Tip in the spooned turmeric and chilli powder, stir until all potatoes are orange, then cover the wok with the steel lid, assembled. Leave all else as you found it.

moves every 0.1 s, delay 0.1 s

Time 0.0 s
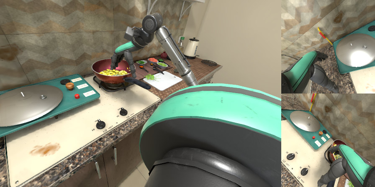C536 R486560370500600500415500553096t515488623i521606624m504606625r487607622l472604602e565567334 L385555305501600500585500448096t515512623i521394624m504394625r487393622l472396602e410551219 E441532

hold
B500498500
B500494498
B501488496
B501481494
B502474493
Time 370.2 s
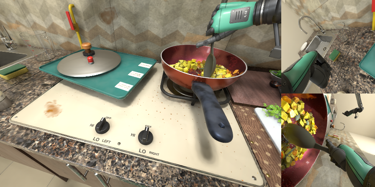C540 R564527372497547588400499497000t562598578i523546556m505544553r487542548l472540550e620525258 L370526352501600498571498430000t521456581i518452624m506456574r490460566l478462560e389527267 E500524

R516499524
R510498527
R502498528
R496499528e481495524
R488499526e480494522
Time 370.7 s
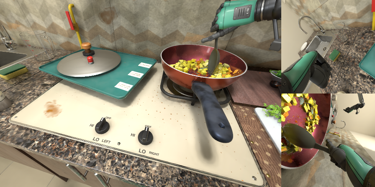C540 R571527384497547588400500497000t562598578i523546556m505544553r487542548l472540550e614525266 L370526352501600498571498430000t521456581i518452624m506456574r490460566l478462560e389527267 E500524

R482499525e478495523
R474500521e479496520
R469502517e481497517
R467502510e487498511
R468501502e493497505
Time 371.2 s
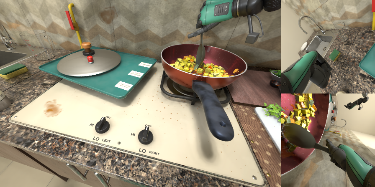C540 R559527396497548588400500497000t562598578i523546556m505544553r487542548l472540550e602521278 L370526352501600498571498430000t521456581i518452624m506456574r490460566l478462560e389527267 E500524

R471499493
R474499486l500501499
R480500481
R486500477
R495500474
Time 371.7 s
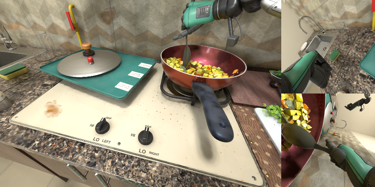C540 R546528392498547588400500497000t562598578i523546556m505544553r487542548l472540549e603521277 L370527352501600498571498430000t521456581i518452624m506456574r490460566l478462560e389527267 E500524

R503500473e519497481
R513500477e519498479
R520501482e517502481
R525501490
R527501497
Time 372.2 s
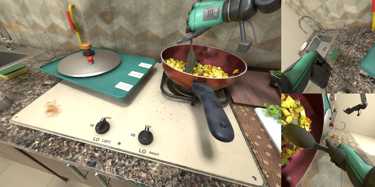C540 R549527380497547588400500497000t562598578i523546556m505544553r487542548l472541549e612520267 L370526352501600498571498430000t521456581i518452624m506456574r490460566l478462560e389527267 E500524

R525500507
R522500516
R513500522
R506500525501500500500
R501500519
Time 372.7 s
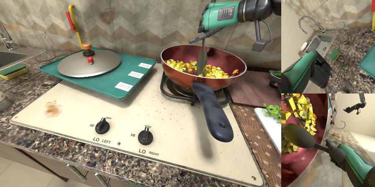C540 R560528384497547588400499497000t562598578i523546556m505544553r487542548l472541549e612523268 L370527352501600498571498430000t521456581i518452624m506456574r490460566l478462560e389527267 E500524

hold
hold
hold
hold
hold
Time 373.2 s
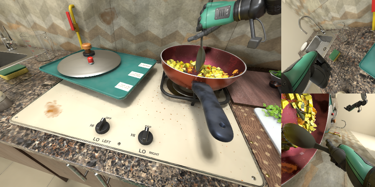C540 R561528389497547588400500497000t562598578i523546556m505544553r487542548l472541549e609523272 L370527352501600498571498430000t521456581i518452624m506456574r490460566l478462560e389528267 E500524

hold
hold
hold
hold
hold
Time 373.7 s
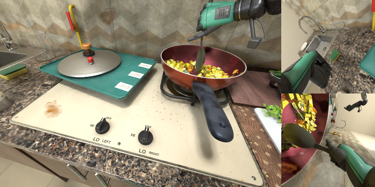C540 R561528389497547588400500497000t562598578i523546556m505544553r487542548l472541549e609523272 L370527352501600498571498430000t521456581i518452624m506456574r490460566l478462560e389527267 E500524

hold
R506499496
R512498489
R513498478502500499500
R509498469e521500474
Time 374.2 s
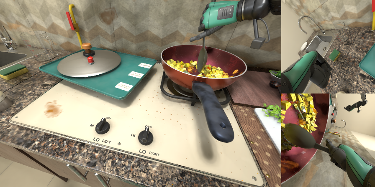C540 R563528387497547588400500497000t562598578i523546556m505544553r487542548l472541549e611523270 L370527352501600498571498430000t521456581i518452624m506456574r490460566l478462560e389527267 E500524

R499499464e520498472
R488499465
R476500471
R469500478
R464500487
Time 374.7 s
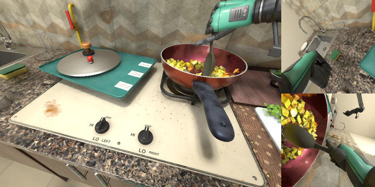C541 R560527371498545589400500497000t562598578i523546556m505544553r487542548l472541549e620523257 L370526352501600498571498430000t521456581i518452624m506456574r490460566l478462560e389527267 E500524

R462499496
R462498506e487489518
R464498513e482487523
R469497521e478488526
R475497528
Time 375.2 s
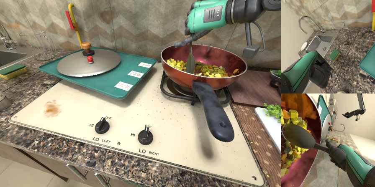C540 R541526370498546589400501497000t562598578i523546556m505544553r487542548l472541549e615518264 L370526352501600498571498430000t521456581i518452624m506456574r490460566l478462560e389527267 E500524

R483496533
R490497536
R499498537
R508497537
R517498534e480504516
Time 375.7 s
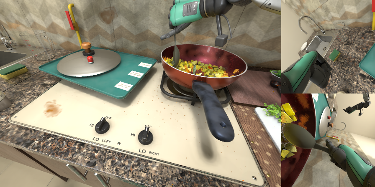C540 R534525387497546589400501497000t562598578i523546556m505544553r487542548l472541549e602518277 L370526352501600498571498430000t521456581i518452624m506456574r490460566l478462560e389527267 E500524

R524499531
R531498524
R535500516
R538499508
R540500502
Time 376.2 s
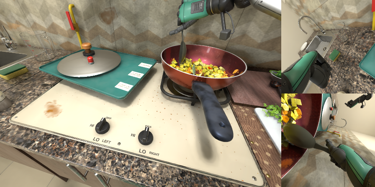C540 R546525401497546589400501497000t562598578i523546556m505544553r487542548l472541549e594521284 L370527352501600498571498430000t521456581i518452624m506456574r490460566l478462560e389527267 E500524

R539500493
R537500486500500500500e522502486
R531499478e528502478
R527499472e530503476
R520501467e531505472
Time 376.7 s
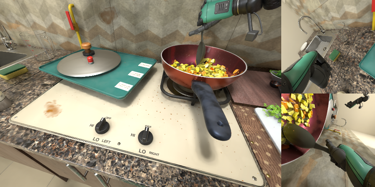C540 R565525397498546589400500497000t562598578i523546556m505544553r487542548l472540549e602523278 L370526352501600498571498430000t521456581i518452624m506456574r490460566l478462560e389527267 E500524

R513500464e530503467
R503502461
R495501462
R485502465
R477503469
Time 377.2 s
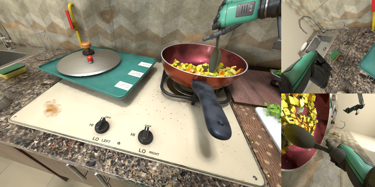C541 R570525378498545589400500497000t562598578i523546556m505544553r487542548l472540549e617525262 L370526352501600498571498430000t521456581i518452624m506456574r490460566l478462560e389527267 E500524

R470504476
R465503484
R462501494e495493507
R461501502e491490513
R464500511e485489521
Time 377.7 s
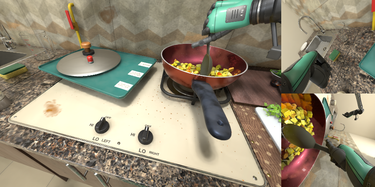C541 R555527368497546589400500497000t562597578i523546556m505544553r487542548l472541549e620524258 L370526352501600498571498430000t521456581i518452624m506456574r490460566l478462560e389527267 E500524

R468501520e481493526
R475499528
R483500532
R493499532
R501499530
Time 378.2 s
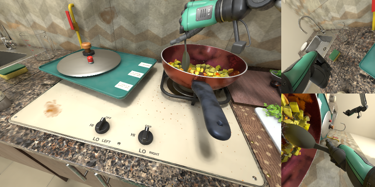C540 R540527379497547588400501497000t562597578i523546556m505544553r487542548l472541549e610521270 L370526352501600498571498430000t521456581i518452624m506456574r490460566l478462560e389527267 E500524

R509498528
R516498526
R525498522
R532499517
R537498508e503502498
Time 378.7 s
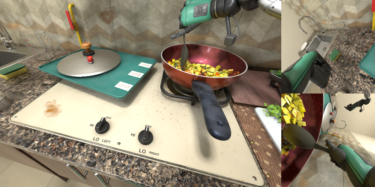C540 R546527393497546589400500497000t562597578i523546556m505544553r487542548l472541549e602523279 L370526352501600498571498430000t521456581i518452624m506456574r490460566l478462560e389527267 E500524

R538499499e510501492
R537498489
R533498482
R528498474l499501499
R521498468
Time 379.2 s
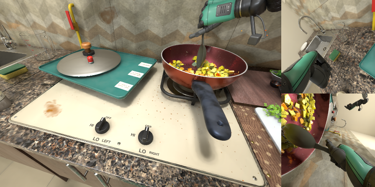C540 R564526391497546589400500497000t562598578i523546556m505544553r487542548l472540549e607525274 L370526352501600498571498430000t521456581i518452624m506456574r490460566l478462560e389527267 E500524

R511499463
R502499461e523500467
R492499462
R484498465
R476499471
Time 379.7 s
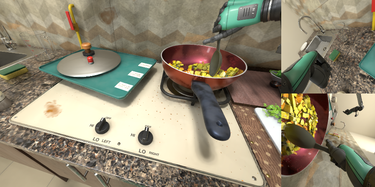C540 R569526373498545589400500497000t562598578i523546556m505544553r487542548l471541549e620527258 L370526352501600498571498430000t521456581i518452624m506456574r490460566l478462560e389527267 E500524

R470499477
R465500484
R462500491
R461499500e491491515
R462499507
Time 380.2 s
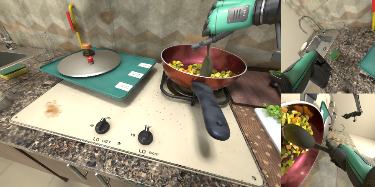C540 R553526363497546589400500497000t562598578i523546556m505544553r487542548l471541549e621526256 L370527352501600498571498430000t521456581i518452624m506456574r490460566l478462560e389527267 E500524

R464499515
R468499521
R474499527
R480498529
R487498525
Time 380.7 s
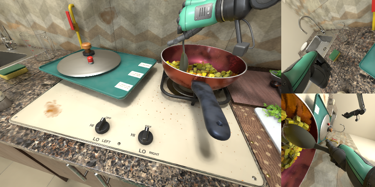C540 R536525371497546589400500497000t562598578i523546556m505544553r487542548l471541549e612522269 L370526352501600498571498430000t521456581i518452624m506456574r490460566l478462560e389527267 E500524

R493499518
R497500510
hold
hold
hold
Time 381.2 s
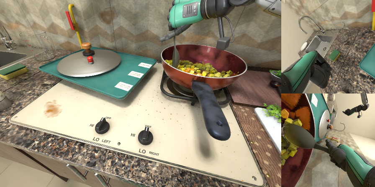C540 R532525380497546589400500496000t562597578i523546556m505544553r487542548l471541549e605522275 L370526352501600498571498430000t521456581i518452624m506456574r490460566l478462560e389527267 E500524

hold
hold
R505500493500501500500
R510501486e512498488
R515501480e517498482
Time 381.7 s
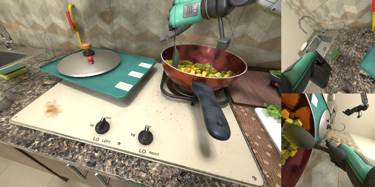C540 R533525379498546589400500497000t562598578i523546556m505544553r487542548l471541549e606522274 L370527352501600498571498430000t521456581i518452624m506456574r490460566l478462560e389527267 E500524

R518502478500500501500
R521502481
R524502486
R526502492
R527501498
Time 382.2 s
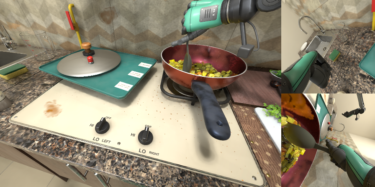C540 R542526370497546589400499497000t562598578i523546556m505544553r487542548l471541549e615523264 L370526352501600498571498430000t521456581i518452624m506456574r490460566l478462560e389527267 E500524

R526501505
R524500512
R518500518
R511499522
R500499524e487497518
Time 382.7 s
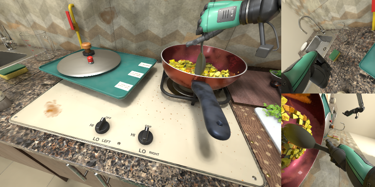C540 R555527373497546589400499497000t562598578i523546556m505544553r487542548l471541549e617526262 L370526352501600498571498430000t521456581i518452624m506456574r490460566l478462560e389527267 E500524

R490499522e485495519
R481499514e487494515
R477499504
R478499493
R481499485500500500500
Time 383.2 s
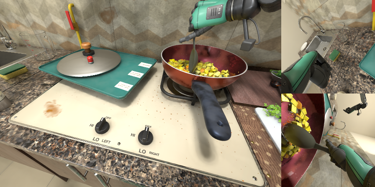C540 R549527382498547588400500497000t562598578i523546556m505544553r487542548l471541549e611524270 L370526352501600498571498430000t521456581i518452624m506456574r490460566l478462560e389527266 E500524

R488499478
R496500474
R506499473
R513499475
R519498480
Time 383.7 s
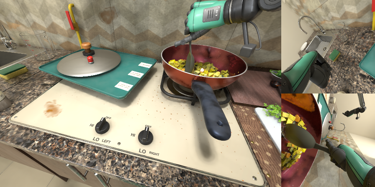C540 R545527371498546589400500497000t562598578i523546556m505544553r487542548l471541549e615524264 L370526352501600498571498430000t521456581i518452624m506456574r490460566l478462560e389527267 E500524

R523498485
R526497491e510501483
R527498496
R528498502
R527498508
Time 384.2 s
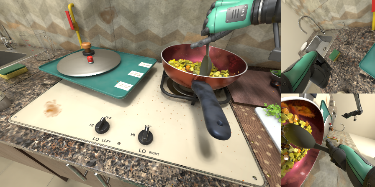C540 R557526364497546589400500497000t562598578i523546556m505544553r487542548l471541549e621525255 L370526352501600498571498430000t521456581i518452624m506456574r490460566l478462560e389527267 E500524

R525499514
R522499519
R517500522
R511500525
R504501527
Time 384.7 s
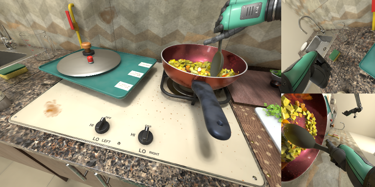C540 R569525372497547588400499497000t562598578i523546556m505544553r487542548l471541549e620527258 L370526352501600498571498430000t521456581i518452624m506456574r490460566l478462560e389527267 E500524

R498502527e485496522
R492502525e484495522
R486501523e484495519
R480501518
R476501513
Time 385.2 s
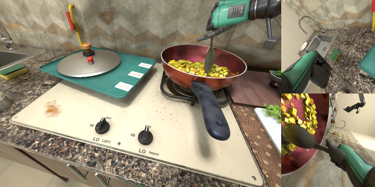C540 R567527385497547588400500497000t562598578i523546556m505544553r487542548l471541549e612525269 L370527352501600498571498430000t521456581i518452624m506456574r490460566l478462560e389527267 E500524

R474501505
R475501497
R479501488
R485500481
R497499477
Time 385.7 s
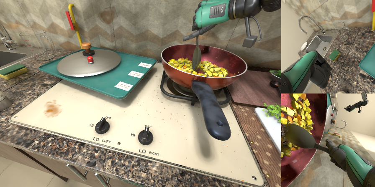C540 R555527387498547588400500497000t562598578i523546556m505544553r487542548l471541549e609524272 L370526352501600498571498430000t521456581i518452624m506456574r490460566l478462560e389527267 E500524

R507499477
R517499483e514500482
R523499491
R525499501
R524500510
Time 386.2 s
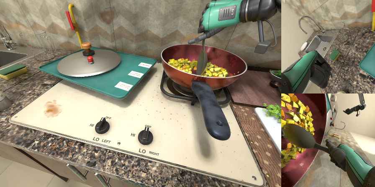C540 R559527378498546589400500498000t562598578i523546556m505544553r487542548l471541549e616525264 L370526352501600498571498430000t521456581i518452624m506456574r490460566l478462560e389527267 E500524

R520499518
R514498523
R506498526
R500497527
R492497526
